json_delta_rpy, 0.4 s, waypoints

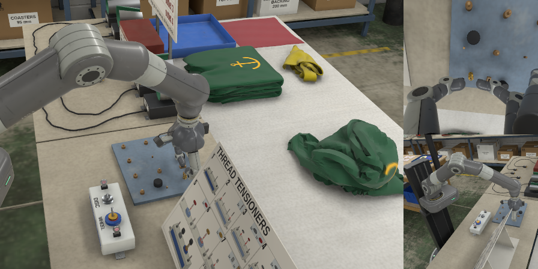R 587 334 919, -1 3 -100, -46 89 3, 21, tips 0 -23 157, 30 125 157, 0 21 160, -30 124 157. Base. Camera 604 -798 1872, 2 81 -59, 100 1 5

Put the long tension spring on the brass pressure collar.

{"arm": {"position": {"x": -1.5, "y": 0.8, "z": -24.2}, "rotation": {"roll": 0.0, "pitch": 0.0, "yaw": 0.1}, "thumb": {"thumb_x": 0.0, "thumb_y": 0.0, "thumb_z": 0.2}, "index": {"index_x": 0.0, "index_y": -0.2, "index_z": 0.6}, "middle": {"middle_x": 0.0, "middle_y": 0.1, "middle_z": -0.1}, "ring": {"ring_x": 0.0, "ring_y": -0.1, "ring_z": 0.3}}, "base": {"forward": 0.1, "left": 0.0, "turn_left": 0.0}}
